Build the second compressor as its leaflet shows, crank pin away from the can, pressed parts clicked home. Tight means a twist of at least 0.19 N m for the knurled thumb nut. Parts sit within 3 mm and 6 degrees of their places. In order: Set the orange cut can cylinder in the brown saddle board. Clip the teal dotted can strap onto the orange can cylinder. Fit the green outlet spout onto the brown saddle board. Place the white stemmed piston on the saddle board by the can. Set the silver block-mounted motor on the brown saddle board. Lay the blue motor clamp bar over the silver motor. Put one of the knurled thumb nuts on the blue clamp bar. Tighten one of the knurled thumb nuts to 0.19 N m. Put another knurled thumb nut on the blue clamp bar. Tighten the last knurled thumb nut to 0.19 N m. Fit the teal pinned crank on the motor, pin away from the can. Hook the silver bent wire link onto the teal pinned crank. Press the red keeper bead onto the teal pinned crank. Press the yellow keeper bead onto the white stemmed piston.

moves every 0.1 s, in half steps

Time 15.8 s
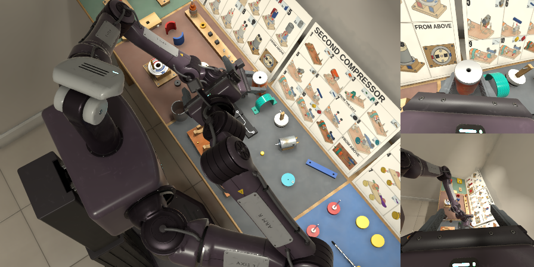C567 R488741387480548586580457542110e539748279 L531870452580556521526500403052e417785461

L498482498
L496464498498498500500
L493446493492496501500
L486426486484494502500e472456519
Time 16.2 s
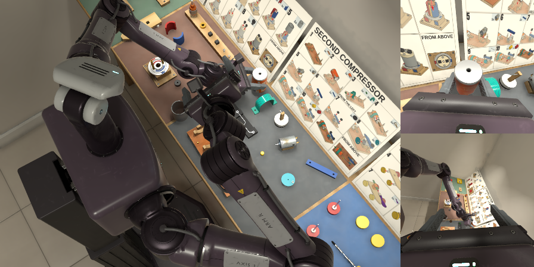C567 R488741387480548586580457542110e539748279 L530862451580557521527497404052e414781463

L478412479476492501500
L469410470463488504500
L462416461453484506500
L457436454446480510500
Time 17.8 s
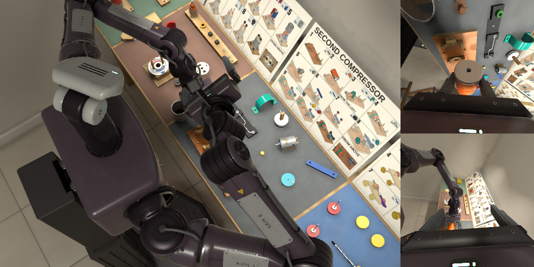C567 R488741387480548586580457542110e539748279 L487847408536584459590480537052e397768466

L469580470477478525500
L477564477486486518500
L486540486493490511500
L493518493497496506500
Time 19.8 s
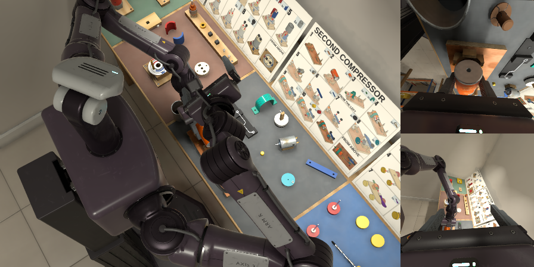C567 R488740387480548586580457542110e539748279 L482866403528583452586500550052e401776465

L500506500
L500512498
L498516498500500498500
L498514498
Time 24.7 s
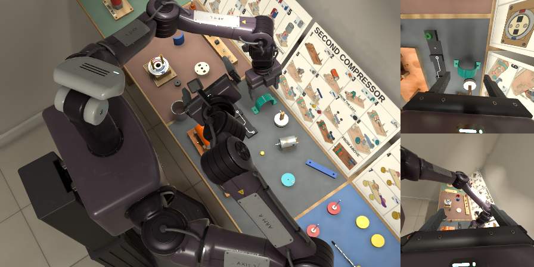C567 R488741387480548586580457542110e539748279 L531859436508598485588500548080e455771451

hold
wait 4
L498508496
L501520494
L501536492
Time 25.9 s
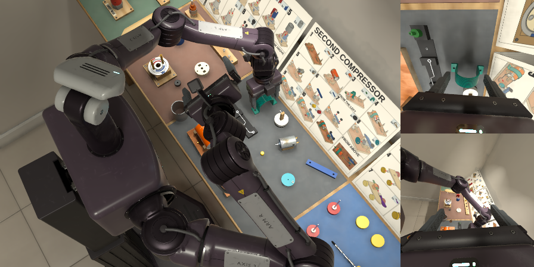C567 R488741387480548586580457542110e539748279 L532871434508598484588500548080e457776447

L498522498
L498514498
L498508498
hold
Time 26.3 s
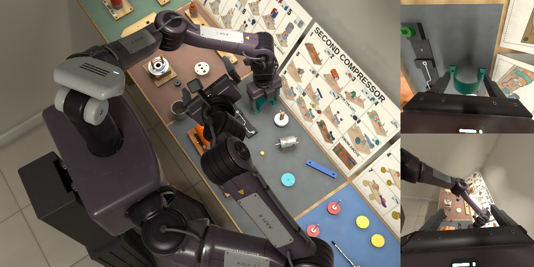C567 R488741387480548586580457542110e539748279 L533875433508598485588500548080e458778445

L496500500
L496498500500502500460
L496498500500502500460
L498498500500500500460
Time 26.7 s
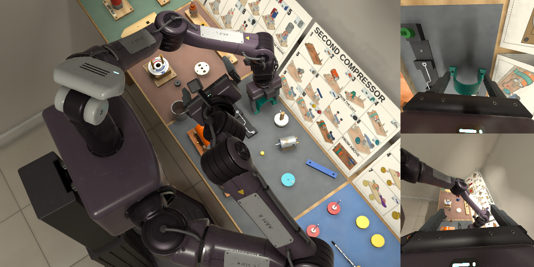C567 R488741387480548586580457542110e539748279 L532876433508598485588500547080e458778445

L498498500500500500460
L498498498500500500460
L496498498500500500490
L496498498500500500490
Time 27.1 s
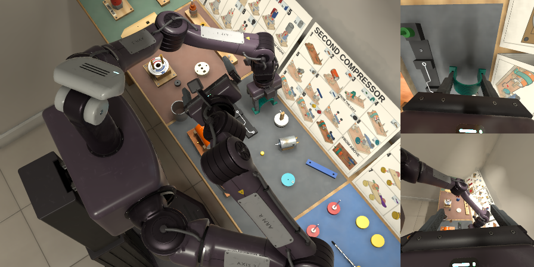C567 R488741387480548586580457542110e539748279 L533876433508598484588501547059e459778445

L496498500500500498490
hold
L498498500
hold
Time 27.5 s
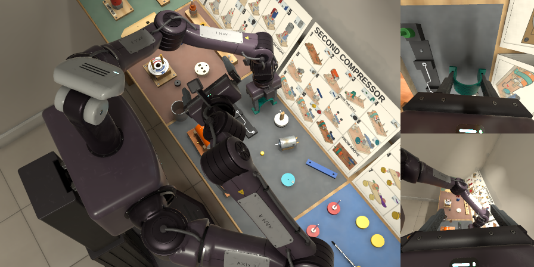C567 R488740387480548586580457542110e539748279 L532876433508598485588500547059e458778445

hold
hold
L496490500
L494480499
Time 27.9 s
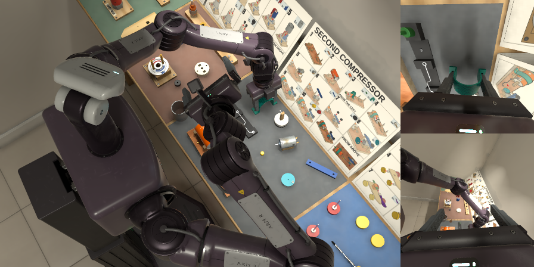C567 R488741387480548586580457542110e539748279 L533876433508598485588500547059e458778446

L487460494
L476442485
L460424477e471468537
L447414469500498502500
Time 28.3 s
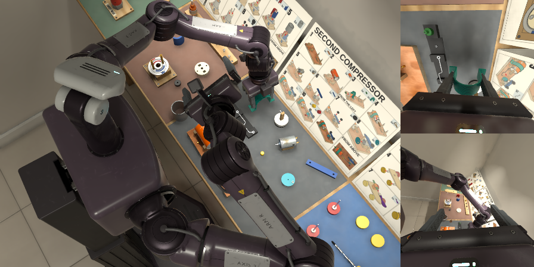C567 R488741387480548586580457542110e539748279 L529866431509598485588499547059e452773453

L434418460e455464539
L425430455e455454537
L412454447e454458533
L403480440500498502500e450482526
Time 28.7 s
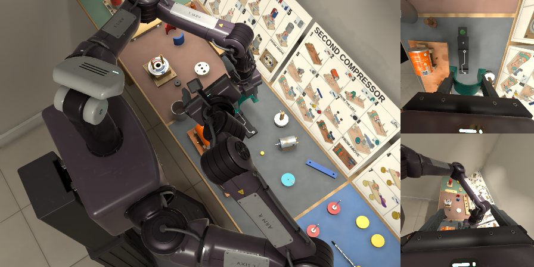C567 R488740387480547586580457542110e538748279 L512848421509599485588499548059e440764461

L399506435e453506519
L401524438e458518513
L410536443498498502500e465524508
L423542450e473526503
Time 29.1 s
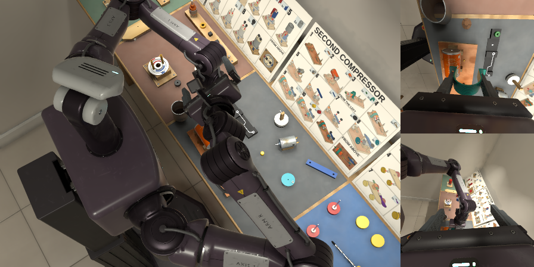C567 R488740387480548586580457542110e538748279 L491852407509599485587500550059e431767464

L444536465500500500500e484520500
L464524478
L483512490
hold
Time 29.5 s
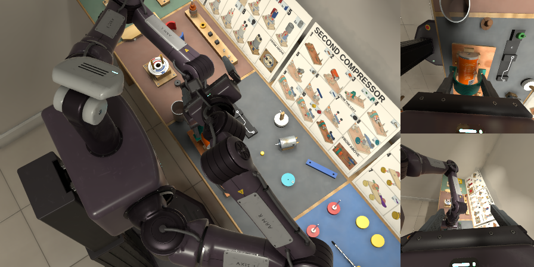C567 R488741387480548586580457542110e538748279 L482858402509599485587500550059e428770464

hold
hold
L498498498
hold
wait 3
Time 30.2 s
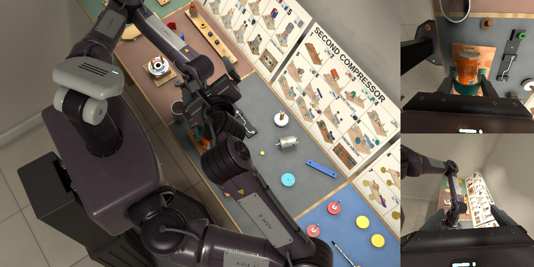C567 R488741387480548586580457542110e539748279 L482858402509599485587500550059e428770464

L498506500
L498514500500498500500
L500516500
L500514500
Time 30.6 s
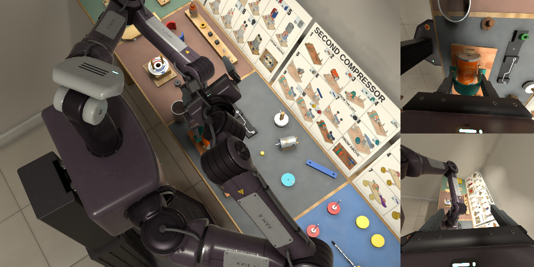C567 R488741387480548586580457542110e539748279 L482861402509599485586500551059e428772464

hold
hold
hold
L498504498
L498512498498500500500
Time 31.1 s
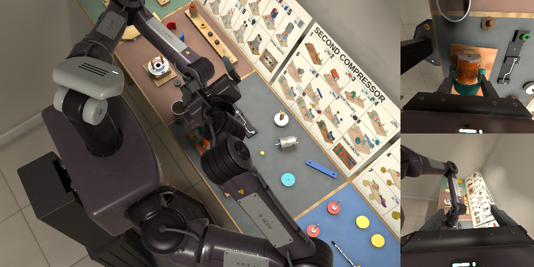C567 R488740387480548586580457542110e539748279 L482862402509599485586500551059e428772464

L498520498
L498526500
L498528500
L498526498
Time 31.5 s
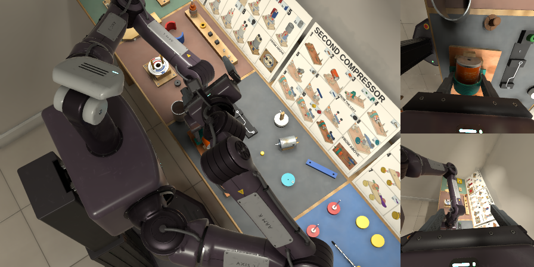C567 R488741387480548586580457542110e539748279 L482868402508598484586501551059e428775463

L498522498
L498514498
hold
L498502498
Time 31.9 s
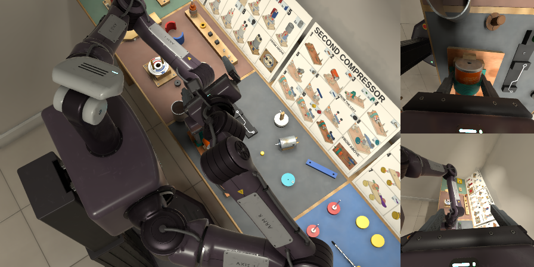C567 R488741387480548586580457542110e539748279 L482871402509598484586500550059e428776463

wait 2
L498504498
L498508500
L498514498
L498520498500500500500
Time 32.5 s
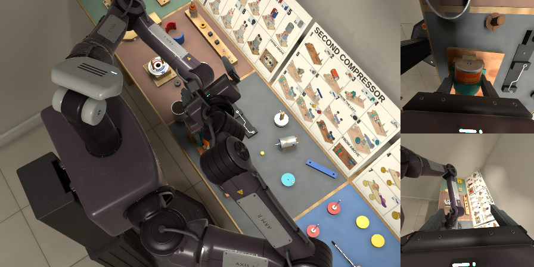C567 R487740387480548586580457542110e538748279 L482872402509598484586500550059e428776463

L498522498
L498526498
hold
hold
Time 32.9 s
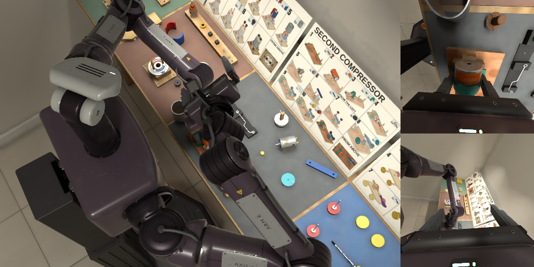C567 R487741387480548586580457542110e539748279 L482872402509598484586500550059e428777463

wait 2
L498520500
L498514500
L498508500
L498500500
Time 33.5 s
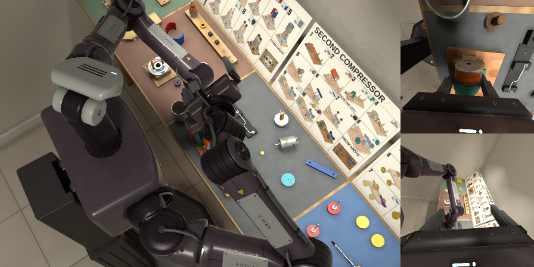C567 R488741387480548586580457542110e539749279 L482872402509598484586500550059e427777463

L498496498
L498492498
hold
hold
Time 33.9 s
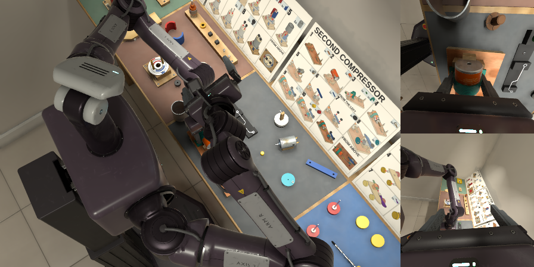C567 R488740387480548586580457542110e539748279 L482871402509598484586500550059e428777463

hold
hold
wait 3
L498500500
L498504500
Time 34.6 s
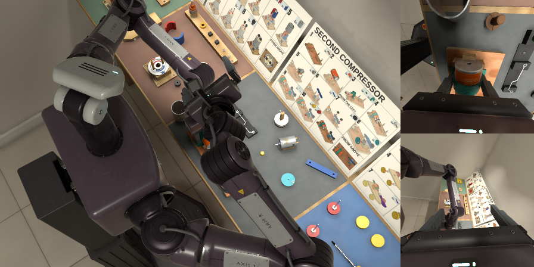C567 R488740387480548586580457542110e539748279 L482871402509598484586500550059e428777463

hold
L498500500500500500510
hold
hold
hold
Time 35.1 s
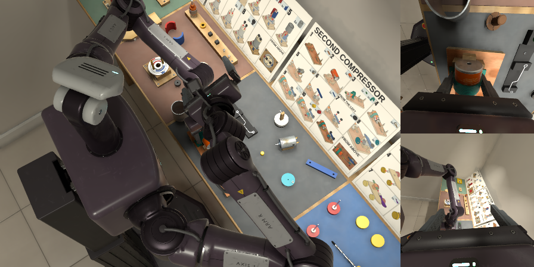C567 R488740387480548586580457542110e539748279 L482872402509598484586500550059e427777463

hold
hold
hold
hold
L498492500
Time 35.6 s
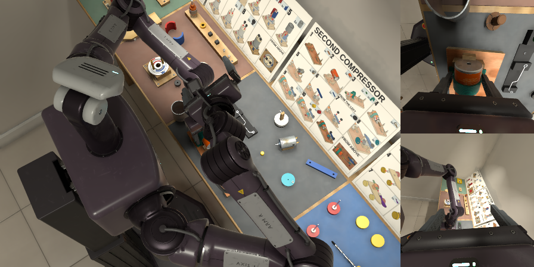C567 R488740387480548586580457542110e538748279 L482872402509598484586500550069e427777463

L496484500
L496472502
L495460505e501476506
L497448512504508497500
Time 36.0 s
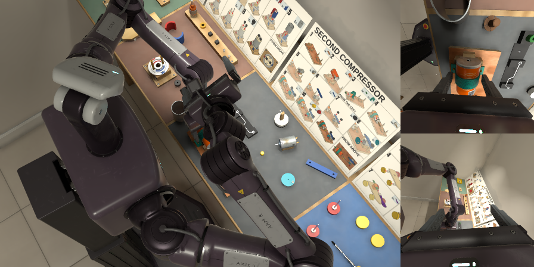C567 R488741387480548586580457542110e539748279 L482866403509598484586500550069e426774464

L500446518507516493460
L505452525514530488460
L508462533521542480460
L511474540527552477500
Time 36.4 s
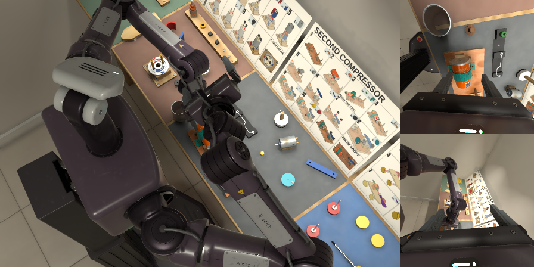C567 R488740387480548586580457542110e539748279 L483856409516598491595487529069e423767466

L515484546533558476500
L514492548539562479466
L517494546541562481500
L517496546544560483500e475488507
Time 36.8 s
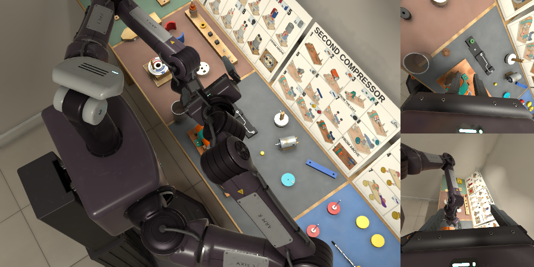C567 R488740387480548586580457542110e539748279 L487853419532594507593470478027e416765468

L515498546546558485500e473488503
L515502544548556488500e469494502
L513504544550554490500e469494502
L511508540547548494500e474496501
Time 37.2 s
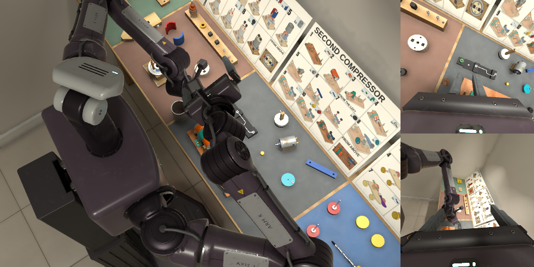C567 R488741387480548586580457542110e539748279 L490854430547585523570480432024e410763468

L512510534543540497500e486498500
L509510525532530498500e498494500
L504508517522520499500e496500500
L501502508512510499500e496504500
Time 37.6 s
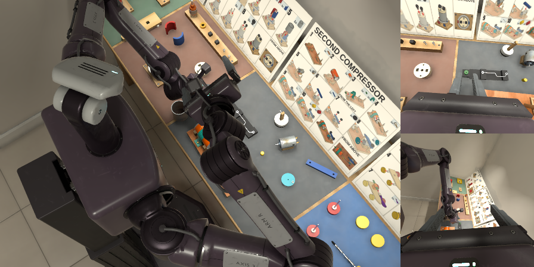C567 R487741387480548586580457542110e539748279 L492856436554578531553497415024e408762468

hold
L500498498
hold
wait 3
L500500496
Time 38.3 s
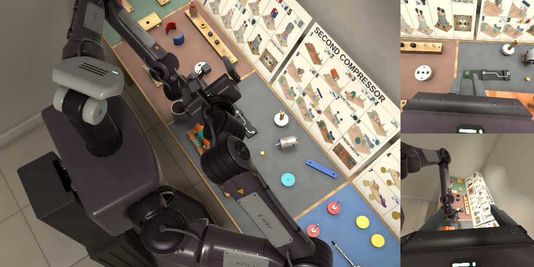C567 R488741387480548586580457542110e539748279 L492856436555577532551500414024e407762468

hold
L498498498
hold
hold
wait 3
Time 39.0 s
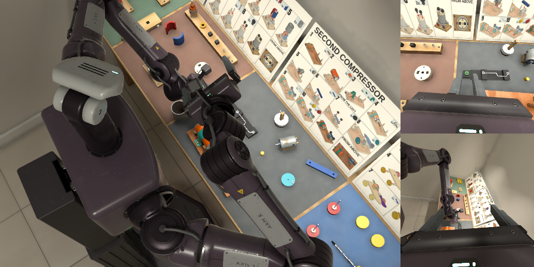C567 R488741387480548586580457542110e539748279 L493856436555577532551500414024e408762468

L504508500
L509520505
L517532508
L523540511500500498500
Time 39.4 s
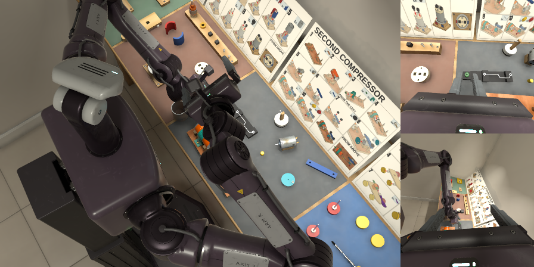C567 R487740387480548586580457542110e539748279 L495861438555577533551500414024e411764468

L521540509
L515536508
L509530505e511522495
L506520503e501524494
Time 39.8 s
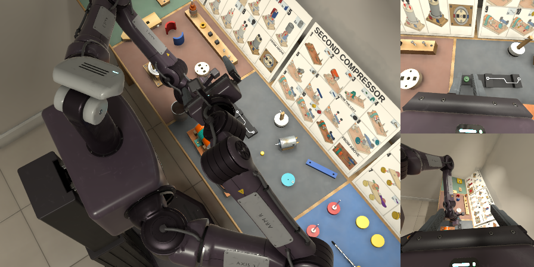C567 R488741387480548586580457542110e539748279 L499869440556576533551500414024e416769467

L502514500
L502508500
L500504500
hold
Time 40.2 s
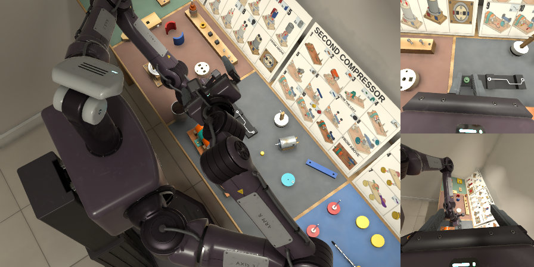C567 R487740387480548586580457542110e538748279 L500871440556576533551500414024e417771466

hold
L498498498500502500476
hold
hold
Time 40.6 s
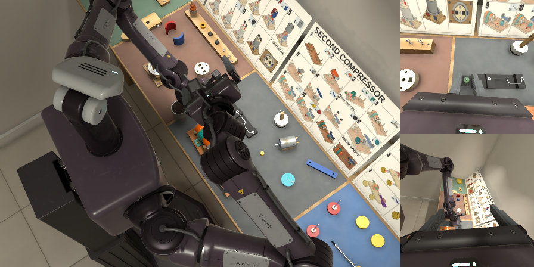C567 R488741387480548586580457542110e539748279 L500872440556576532550500413024e417770466

hold
hold
hold
hold
hold
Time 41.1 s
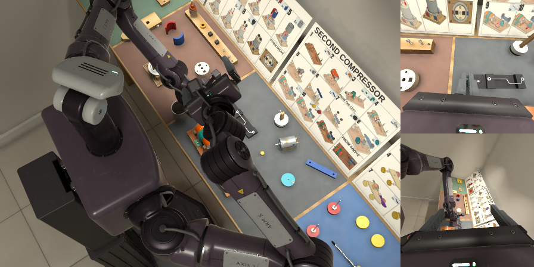C567 R488741387480548586580457542110e539748279 L500872440556576532550500413005e417770466

R511498505500500500460 L498492500
R528498516500500500460 L498484498498498500500
R551498528500500500460 L495472495492496497500
R572500539 L491464493482492496500
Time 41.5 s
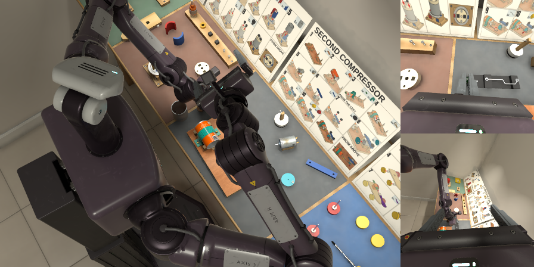C567 R496740392480548586580457543104e539750280 L499867440556577530552495415005e414769467

R585502549 L483460488465484494500
R589508549500504502460 L476460481451476492500
R578526538498510504460 L469470476440470493500
R562548522495516505460 L467478474432468494500
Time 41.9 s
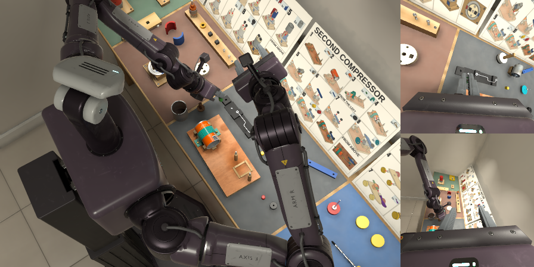C567 R515745402483549585582460540046e539752283 L494860436557582509566461436005e400764467

R542576501493522509460 L465488472430466499500
R526600487490530513461 L463494469431466506500
R517612478490534515500 L465498470432466510500
R513614475490534517500 L465498472432466516500
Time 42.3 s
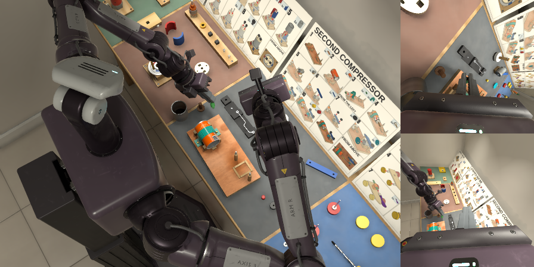C567 R521768400497554584593471522000e538761278 L486859429554581479580442483005e389761466

R511616475492536517500 L463500471431466520500
R511618475492536515500 L465500474433468524500
R511618475494536515500 L463508473436470530500
R511616475494536513500 L463516471437470535500
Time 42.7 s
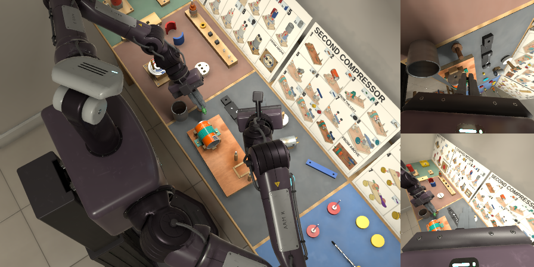C567 R524794395512559579599484497000e534771270 L478860424547574452588464530005e386761465

R513616475496536514500 L467524474444474533500e527510507
R511614475498536514500 L470530478452480532500e533512508
R505612472499534512500 L480524485467486526500e528516505
R496610469499532510500 L485518488478492517500e518516502
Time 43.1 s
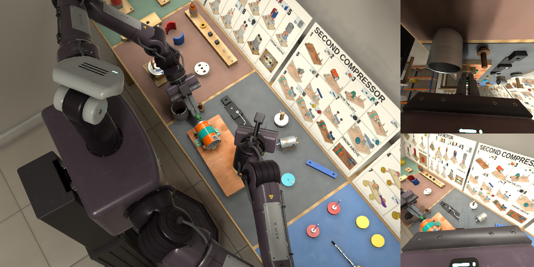C567 R526820390527563573595494471000e527781264 L473866420539565435587497549005e391763466

R478604465501526508500 L491508493489496507500
R462596461502518504500e464526465
R447590455502514502500e465524472 L498498498
R439588454502510502500
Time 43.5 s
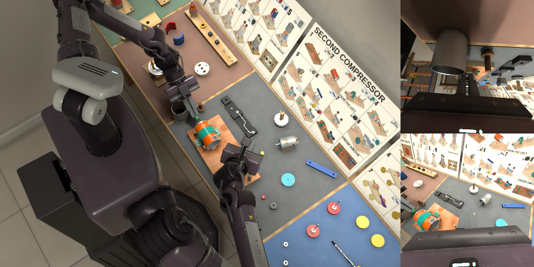C567 R516842381534565569591498458000e519788257 L472866419539564434586500550005e392764466

R435586454502508502500
R437584456502510502500
R443578459502510500500
R450568464502508500500
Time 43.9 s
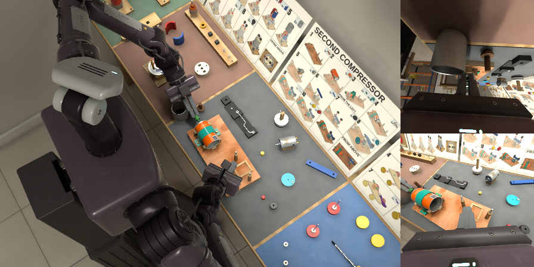C567 R503861372537565567588500452000e511797256 L472866420539564434586499550005e392765466

R463548473
R476530483502502500500
R489514491502502500500
hold
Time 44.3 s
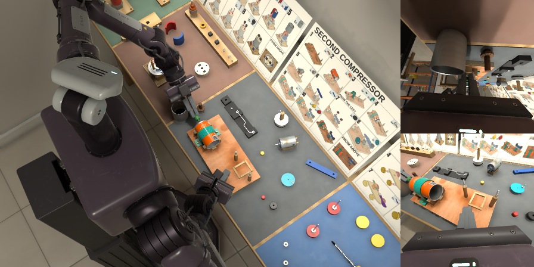C567 R498867368538564567587500450000e507801257 L472866420539564434586499550005e392765466

hold
hold
hold
hold
R498498498
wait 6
R500506498 L500500498500500504500
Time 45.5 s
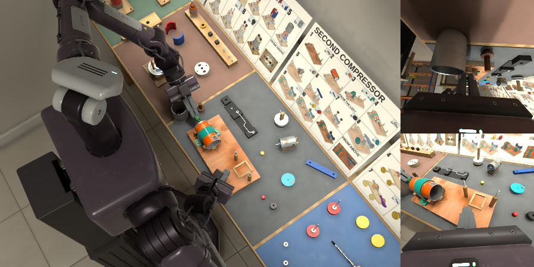C567 R498867369538564567587500450000e507801257 L472866420539564434586499550005e392765466

R500514498 L500502496497500508500
R500524498 L500506496493500511500
R500534498 L498508496490500515500
R498536500 L499508494492500517500
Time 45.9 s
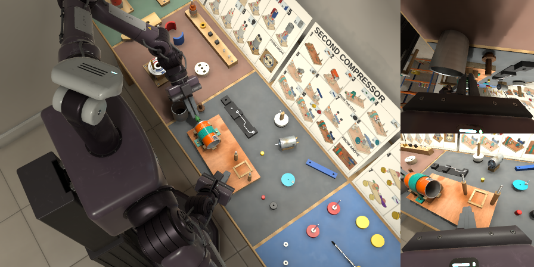C567 R499872369538564567587500450000e506803258 L472868419534564431586509550005e396766466

R498530500 L501506492494500513500
R498524498 L503504492497500508500
R497528492 L501502494498500504500
R497530488
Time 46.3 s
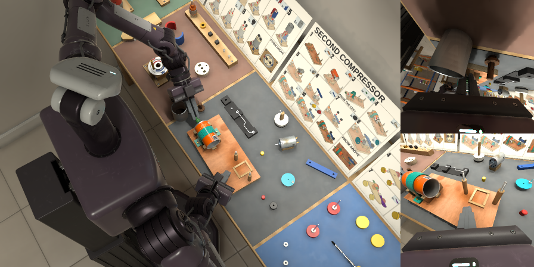C567 R499874370539562569587501450000e505804259 L472869418529563428585517550005e399767467

hold
hold
L502498498
hold
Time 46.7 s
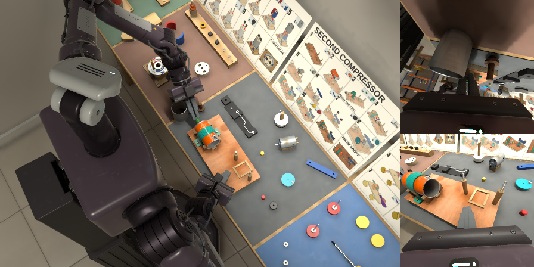C567 R499874370539561569587501450000e505804259 L472869418529563428585517550005e399768467

L504496498
hold
hold
hold
L500500496
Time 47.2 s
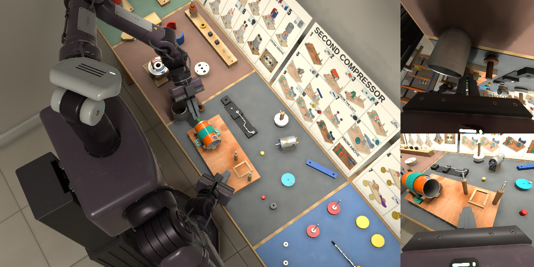C567 R499874370539561569587501450000e505804259 L473869418529563428585517550005e400768467

L501500492
L503498490
L505498489
L503500488
